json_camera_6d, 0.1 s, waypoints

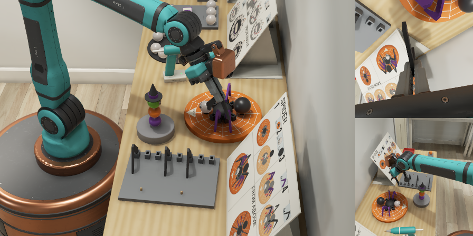R 122 -62 1692, 48 84 26, 60 -52 61, 5. Camera 2042, -3 -76 -65
{"arm": {"position": [0.122, -0.062, 1.692], "rotation": [-0.644, 0.137, 0.753, 0.598, -0.524, 0.607], "gripper": 0.005}}

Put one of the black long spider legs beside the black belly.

{"arm": {"position": [0.163, -0.117, 1.757], "rotation": [-0.803, 0.419, 0.425, 0.064, -0.647, 0.760], "gripper": 0.000}}
